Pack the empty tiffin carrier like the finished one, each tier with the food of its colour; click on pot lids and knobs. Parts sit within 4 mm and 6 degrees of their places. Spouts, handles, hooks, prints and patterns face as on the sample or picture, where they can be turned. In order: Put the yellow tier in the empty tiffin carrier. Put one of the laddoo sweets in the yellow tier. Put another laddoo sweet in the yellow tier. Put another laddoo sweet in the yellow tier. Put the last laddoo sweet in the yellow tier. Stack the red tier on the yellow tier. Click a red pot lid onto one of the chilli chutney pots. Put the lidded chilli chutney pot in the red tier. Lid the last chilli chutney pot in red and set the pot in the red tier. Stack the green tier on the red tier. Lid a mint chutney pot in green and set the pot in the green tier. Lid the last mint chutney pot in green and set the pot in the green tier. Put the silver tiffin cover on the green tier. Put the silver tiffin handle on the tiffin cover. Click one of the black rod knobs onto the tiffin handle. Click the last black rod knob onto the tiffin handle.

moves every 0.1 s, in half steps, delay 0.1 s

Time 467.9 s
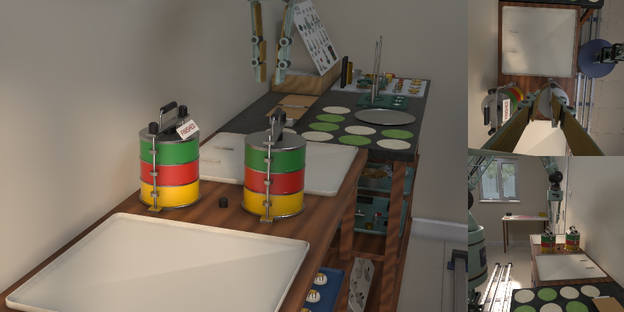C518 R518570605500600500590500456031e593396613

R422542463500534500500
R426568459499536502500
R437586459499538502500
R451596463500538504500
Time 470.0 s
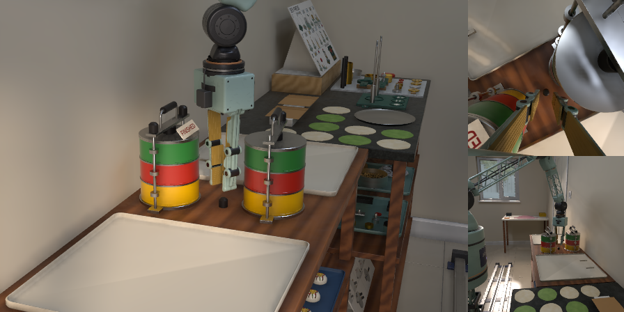C518 R496627589500600500560500420036e553440599

R502548501
R500540500
R500524500
hold
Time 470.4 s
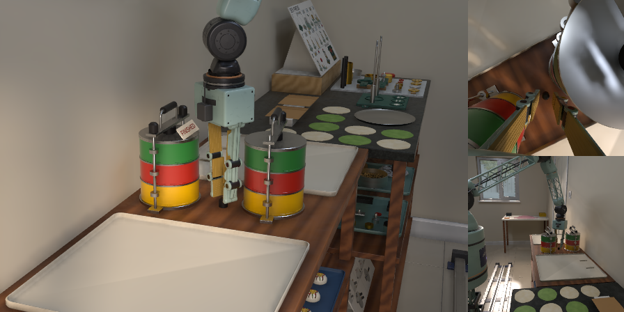C518 R496636589501600500560500420036e549446598

hold
R500500500499500502476
hold
hold
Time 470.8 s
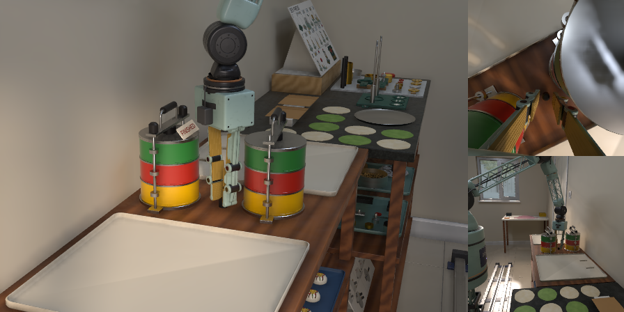C518 R496637589500600500560500420036e549447598

hold
hold
hold
hold
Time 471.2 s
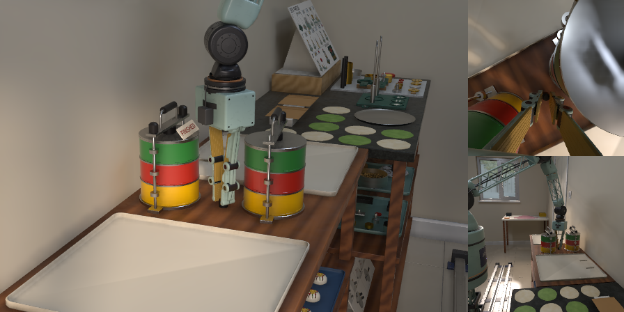C518 R496637589500600500560500420019e549447598

hold
R501482498500500500490
R498462495500498500500
R494438478500488500500
R494428460501478498500
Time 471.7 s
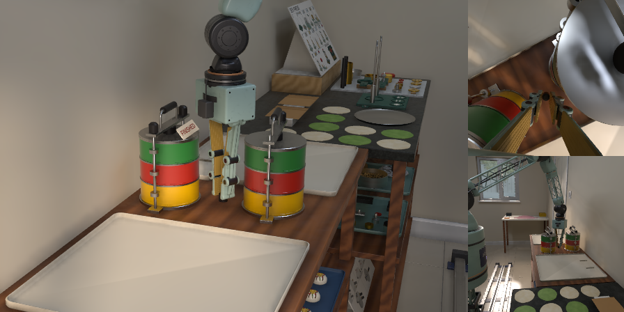C518 R496631588499600499561500421019e550444598

R496420446503470499500
R501418439503468499500
R510418439500466500500
R522418444499464497500
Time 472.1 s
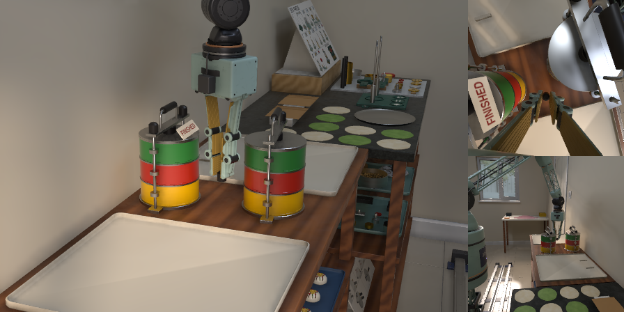C518 R496613575499600501579501438019e561431591

R534414454499464497500
R541414461499466497500
R552416472499466497500
R557418484499466497500
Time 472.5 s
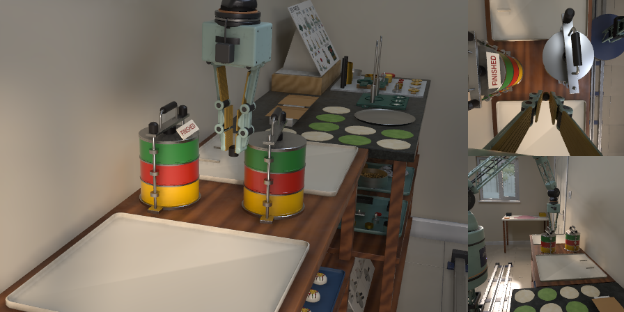C518 R504595567498600501592502461019e574417588

R562426493499470497500
R560438498500474496500
R549460504500484496500
R534478506500492496500
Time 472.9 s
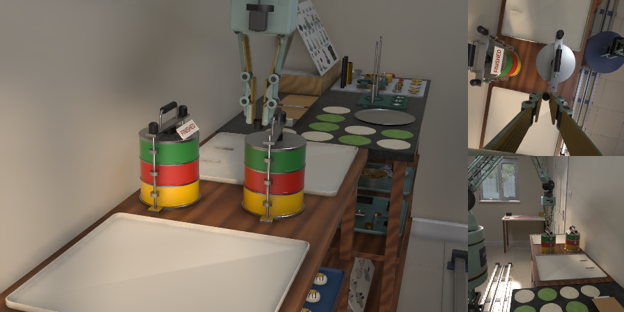C518 R516581566498600500598502478019e587404589

R517494505500498496500
hold
hold
hold
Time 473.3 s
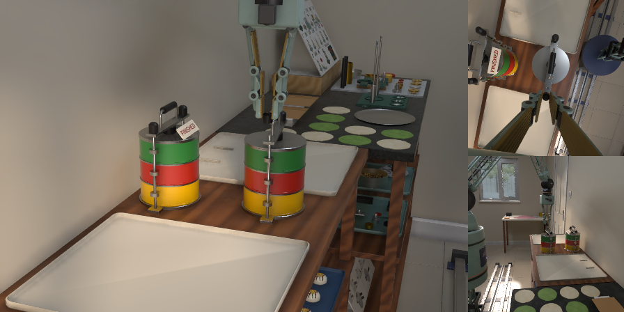C518 R519581566500600500598500479019e588403590

R500500500
hold
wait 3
R505512509
R511524516
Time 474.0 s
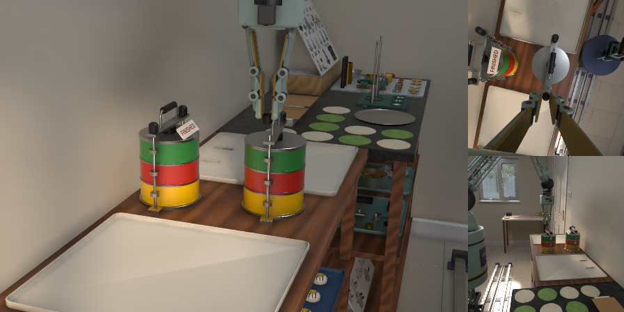C518 R519581566500600500598500479019e588404590

R509532515
R507530510
R502526505
R501522503
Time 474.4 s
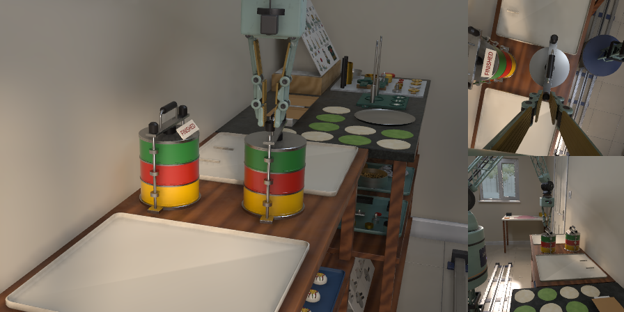C518 R520587569500600500598500479019e585406590

R500518500
R501518498
R501518498
R500516500
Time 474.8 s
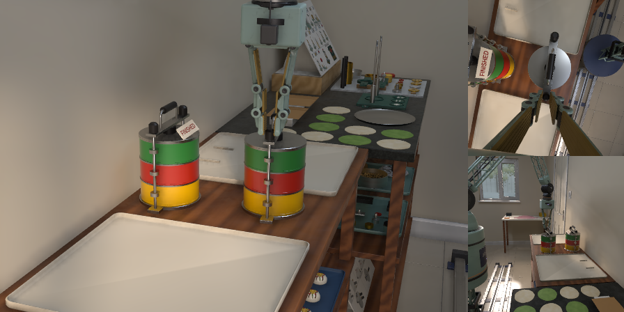C518 R520591569500600500598500479019e583408589

R500516500
hold
hold
R500512500
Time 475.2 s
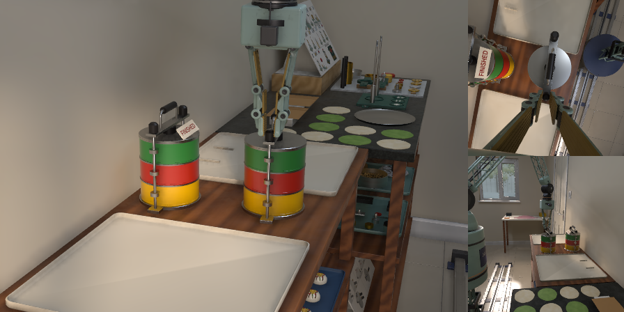C518 R520591569500600500598500479019e583408589

R500506500
R500500500
R500496500
hold
